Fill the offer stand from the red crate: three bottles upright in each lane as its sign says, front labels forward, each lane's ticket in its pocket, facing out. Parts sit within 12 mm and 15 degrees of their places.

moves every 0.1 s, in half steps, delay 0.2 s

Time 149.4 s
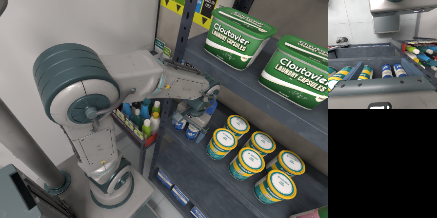C548 R546636344501600500427500568110e479545298

hold
B499500502
B497500508
B495500517
B492500527
B489500535
B486499543
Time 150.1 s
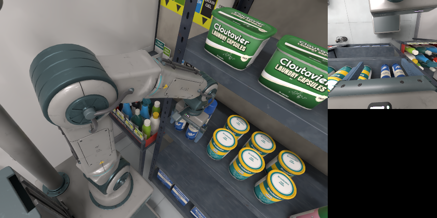C548 R543637346501600500424500565110e477545297

B484499550
R499500501 B482499557
B480499563
B477499569
B476498575
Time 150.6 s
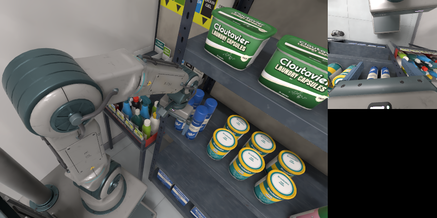C548 R527637352501600501414500551110e471545292

B474498580
R500500500 B473498584
B472498585
B472497588
B471497590
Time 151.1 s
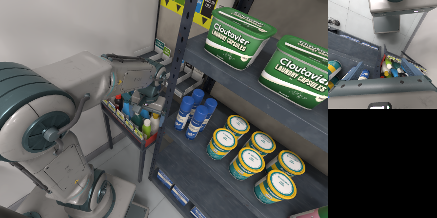C548 R504637355501600501404500528110e466545284

B471497590
B471497588
R500500500 B472497587
B472497585
B473497581
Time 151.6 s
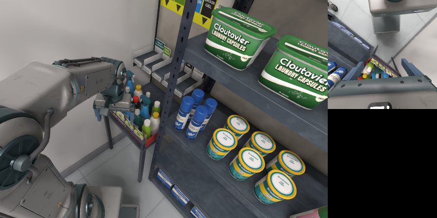C548 R475637351500600501400500496110e461545272

B474498578
B476498572
R501500501 B478498568
B480498564
B482498557
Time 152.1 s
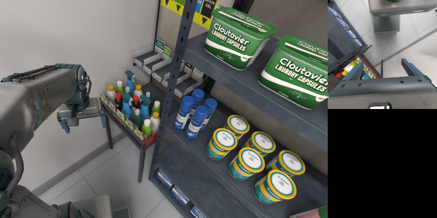C548 R452637339500600501405500469110e460545259

B484498549
B486499541
B489499534
R501500501 B492499526
R501500501 B495499519
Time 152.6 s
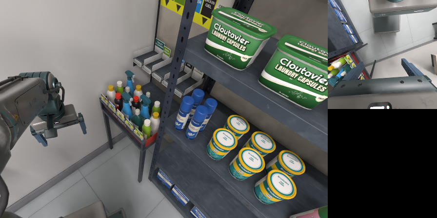C548 R439637329500600501412500452110e461545251

B498499510
B503499504
B513499503
B525499506
B538500511
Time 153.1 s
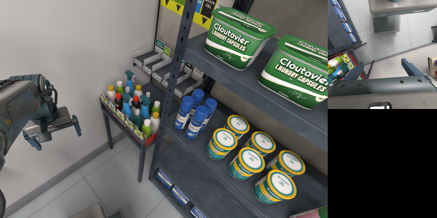C548 R436636327500600501414500449110e462545249

B548500517
B557501518
B564501517
B569502518
B571502517
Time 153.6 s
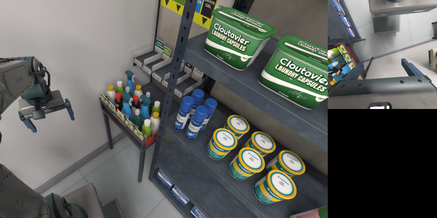C548 R423636345500600501415500447110e452545265

B570502517
B568502514
B563502513
B557502511
B548502509
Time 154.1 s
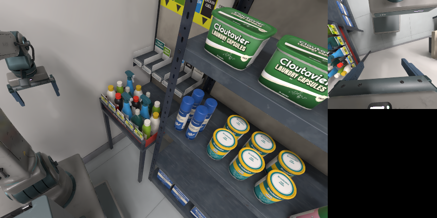C548 R400637373500600501418500443110e432545294

B537502506
B525501502
B513501499
B504501495
B501501489
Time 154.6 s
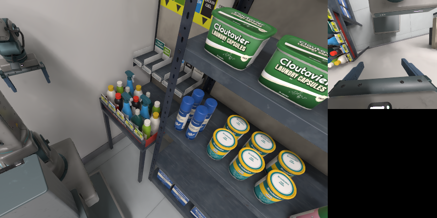C548 R386637389500600501419500441110e419545313

B502501479
R501500501 B505501468
B506501459
B508501450
R501500501 B509501443
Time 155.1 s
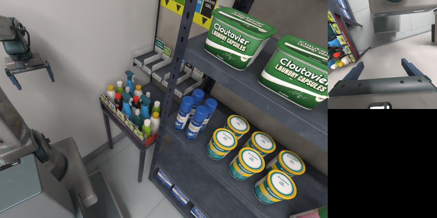C548 R390636392500600501416500446110e418545314

B510501435
B511501427
B512500421
B513500415
B513500411
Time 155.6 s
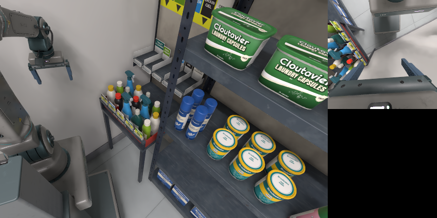C548 R407636400500600501406500465110e418545318

B514500408
R501500499 B514500407
B515500406
B514500406
B514500407
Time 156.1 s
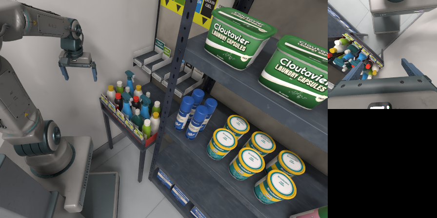C548 R433637406500600501400500494110e420545324

B513500410
B513500415
B513500420
B512500426
B510500433
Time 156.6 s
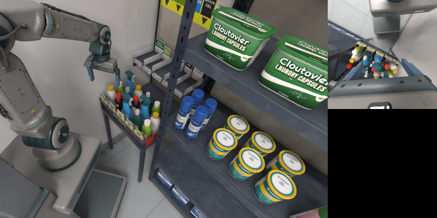C548 R459637403501600501403500523110e423545329

B509500442
B508500452
R499500501 B507500461
B505501470
B503501482
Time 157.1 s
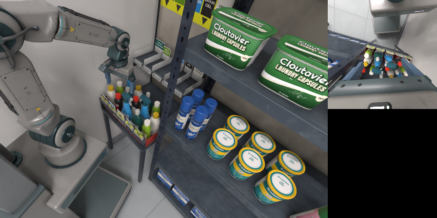C548 R477637397501600501410500543110e426545333

B501501493
R499500501
hold
hold
hold
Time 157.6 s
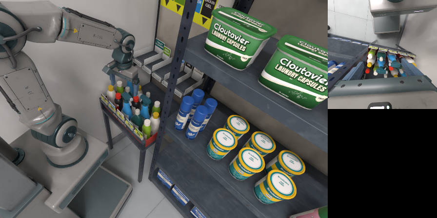C548 R479637396501600501411500546110e427545333

hold
hold
B500500500
hold
R500502500e502490504
Re505480510
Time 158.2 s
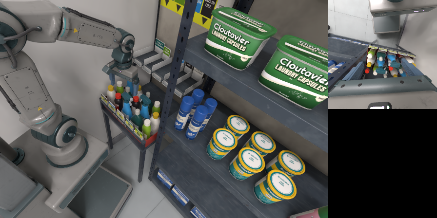C548 R479637396501600501411500546110e427545333

Re506470514
Re506466517
Re508462518
Re508458521
Re511456524
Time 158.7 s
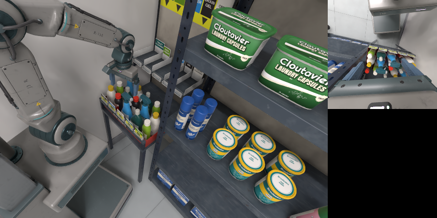C548 R479637396501600501411500546110e428540336

Re511456527
Re511458527
Re509460525
R499498499e509464525
Re509468522
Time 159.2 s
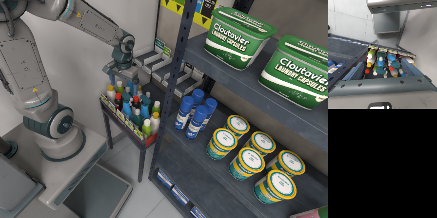C548 R479637396501600501411500546110e430529342

Re508474518
hold
Re503490508
hold
hold
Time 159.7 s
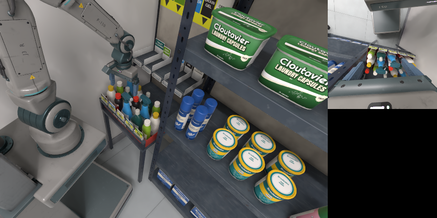C548 R479637396501600500411500546110e432522347

hold
hold
hold
R501500501
R503508506499502499500
R506518514498504496500
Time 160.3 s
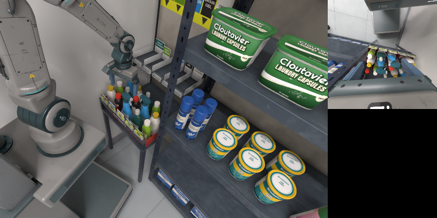C548 R479637396501600501411500546110e432521347

R509532522498504496500
R511544529498506493500
R511556535498508493500
R510568539500510492500e531522578
R509578544500510492500e538528585
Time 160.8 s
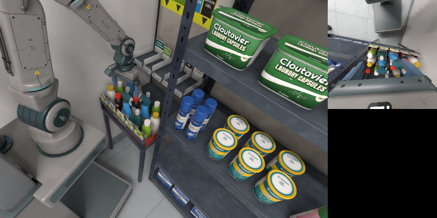C548 R481644401505600499413505549110e435523355

R503590544500510492500e540536592
R497598544503510494500e539546596
R489604541504512496500e539554596
R483606539506512497500e539560593
R476606532506512500500e538564588
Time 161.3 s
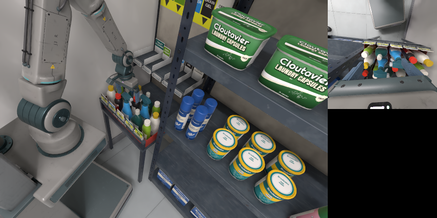C548 R482666412510599498418509557110e444531378

R470604527507512501500e537568581
R465598520509512503500
R464590515509512505500
R465578511506510505500
R468564508506508505500
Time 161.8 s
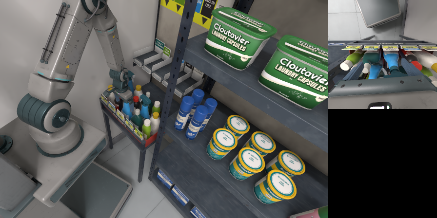C548 R475692419510599503425506566110e453547400

R470548505504506504500
R480534501504506504500
R489520500
hold
hold
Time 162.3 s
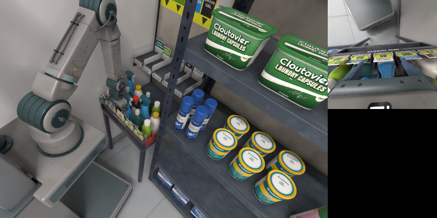C548 R468706421506600506429500571110e458561410

hold
hold
R500498500500500500466
hold
hold
hold
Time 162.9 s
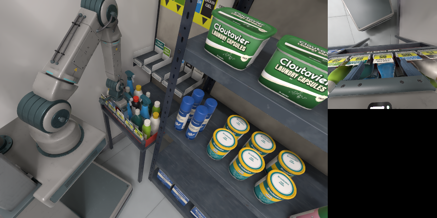C548 R468706421506600506429500570090e459561410

hold
R499518501501502499500
R497534500503502497500
R497536500
R499524501
R500512500
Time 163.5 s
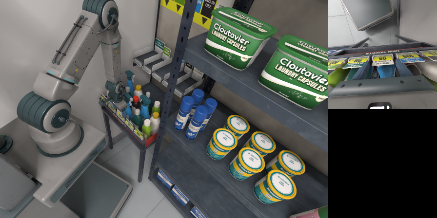C548 R467710421507599507430500571076e459564412

R500504500
hold
R500498500500500500481
R500500500
hold
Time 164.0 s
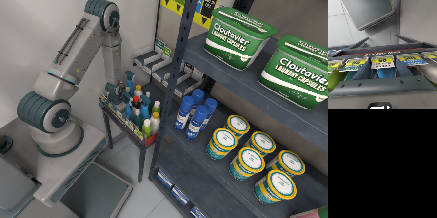C548 R467713421507599507430500571076e459567414

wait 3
R500490500500500500490
R500478500
R500458500
R501438499
R510418495497498500500
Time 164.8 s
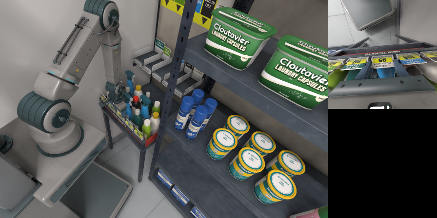C548 R467711421507599507430500571064e459565413

R519404491493496502500
R535394489492494503500
R545388490492494503500e497422404
R561388494493494502500e502432404
R573394497493494502500e503448415
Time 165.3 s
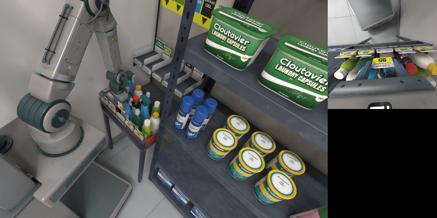C548 R471690420506600504428502569064e454547399

R588404505493496502500e508466436
R600416514e514484456
R613432523497500497500e525498477
R620446530498500496500
R626458535500502494500
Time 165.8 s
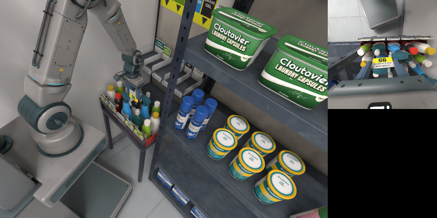C548 R490664420505600499425505566064e456535379

R629468538503504494500
R627478540503504494500
R623486538503504491500
R615494539503504491500
R603498536501504493500
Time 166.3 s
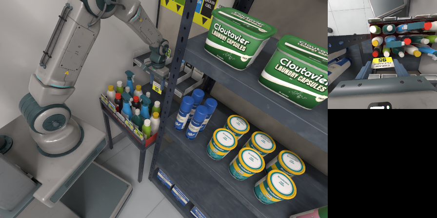C548 R522653428509600499427507568064e467541381

R586504531503504494500
R567508525503504494500
R537510516501502496500
R516512507
R503508503
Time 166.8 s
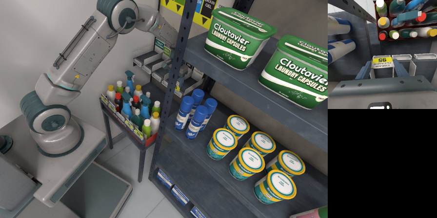C548 R547653437514599500430510571064e479554388

R500504500
hold
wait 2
R500502500
R503506500
R504510498
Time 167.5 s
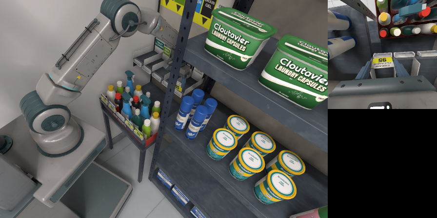C548 R548655437515599499430511571064e480555388

R504512498
R503512500499500499500
R503510503
R503508506
R503508506
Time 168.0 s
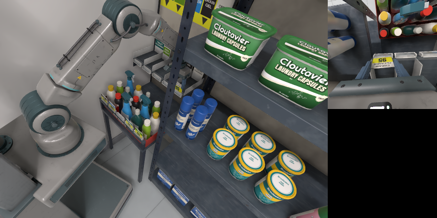C548 R549657437515599499430511571064e481556389

R501508501
R499508501
R497508503
R499510501503500503500
R501510499506500505500
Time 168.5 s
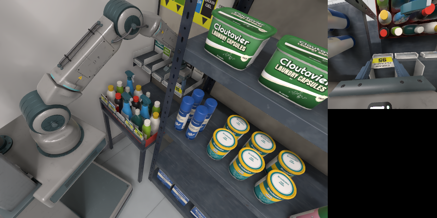C548 R549659438515599499430512571064e481557390

R503510497507500507500
R501510499506500505500
R501510499506500505510
R501508499504500504506
hold
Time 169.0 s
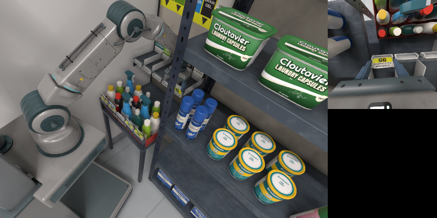C548 R549662437511599503430506571064e485559388

hold
hold
hold
R499488499
R497474497
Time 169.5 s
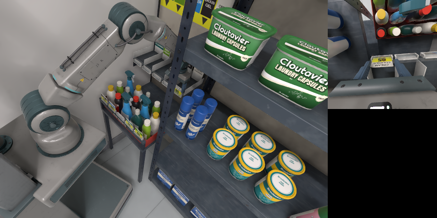C548 R549663437510599504430504571070e485559387

R496452496
R493440496500500500506
R480450489
R464472483
R448498473500498503500
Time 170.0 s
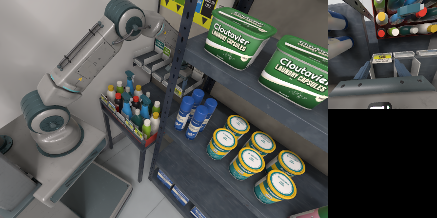C548 R548655437510599504430504571071e482555385

R437516468
R425536460
R416548458
R411562455
R409570454501498501500
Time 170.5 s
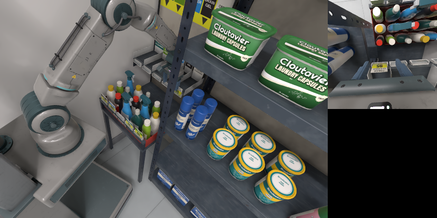C548 R535655430509599505429503570076e475546381

R406578451
R405582452
R405586452
R408588455
R414586458
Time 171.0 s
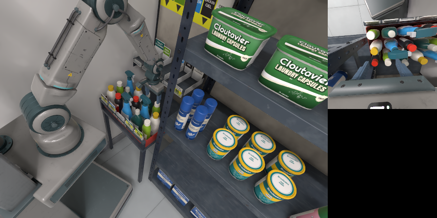C548 R512673418508599506428502570076e470543381

R421584462
R430578467501502501500
R437570474
R450558480501502501500
R461548486
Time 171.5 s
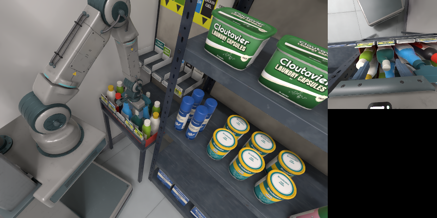C548 R491694408508599506429501570076e472551391

R477532492
R491518497
hold
hold
hold
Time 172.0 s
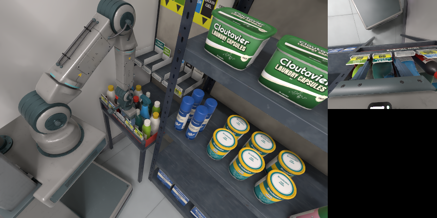C548 R483705405508599507429501571076e475559398

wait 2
R501520499
R501538499
R500542500
R500526500
R500512500
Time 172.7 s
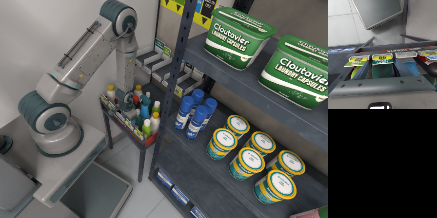C548 R483709405507599507429500571076e477563400

hold
hold
R499500499500502500481
hold
R500500500500500500500
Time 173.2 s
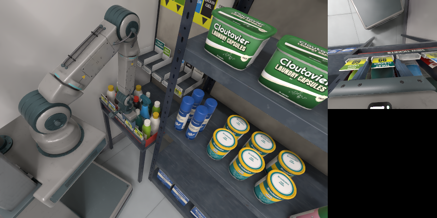C548 R483713405507599507429500571076e478567402

hold
hold
R500500500500500500490
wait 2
R500490500
R500478500
R500458500
R499440501
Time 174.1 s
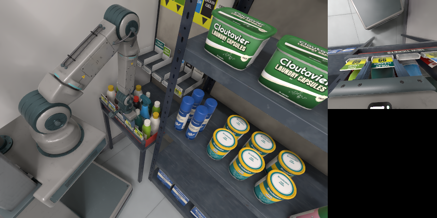C548 R483712405508599507429500571064e478566402

R495422509500498503500
R488410519499496504500
R483404533497496506500
R479400546496496507500
R481400559497496509500
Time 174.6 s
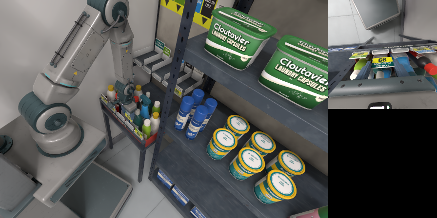C548 R481691409505600506428499570064e466547391

R484402570497496509500
R487408584499496507500
R491416598499498504500
R497430612500500503500
R503442623503500503500
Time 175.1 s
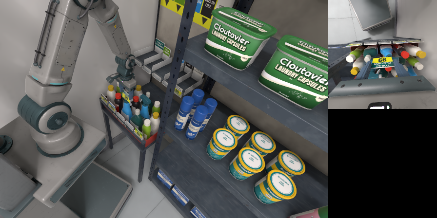C548 R477669425499600505426496568064e455536383

R510454630
R514462634504502501500
R515472637506504500500
R516478638507504498500
R520486634507504498500
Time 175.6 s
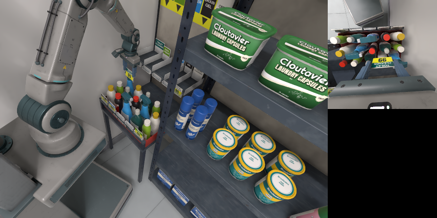C548 R479656456498600506427494568064e452540390

R520490628507504498500
R521496618507504498500
R519500605507502498500
R517504587507502498500
R514508567506502500500
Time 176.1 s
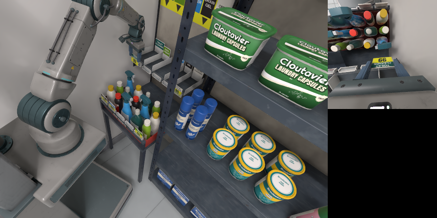C548 R483653488499599511429492570064e454555407

R510510539506502500500
R506512517
R503508503
hold
hold
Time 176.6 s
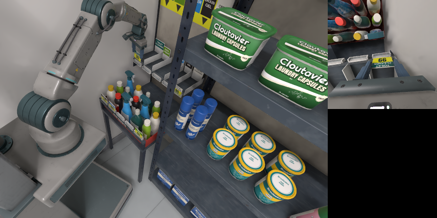C548 R486655500500599515430489571064e456566415

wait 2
R500502500
R499506501
R499510501
R501512501
R503512503
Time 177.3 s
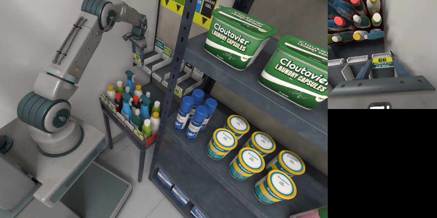C548 R485656500500599515430489571064e456566415

R504510504
R504508504
R503508503
R503508500
R501510499
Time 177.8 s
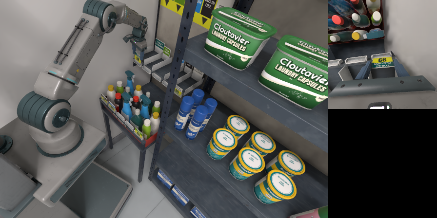C548 R486658501499599514430489571064e456569416

R503510497
R500508497497500497500
R497508500494500495500
R497510503491500492500
R497512503491500492500
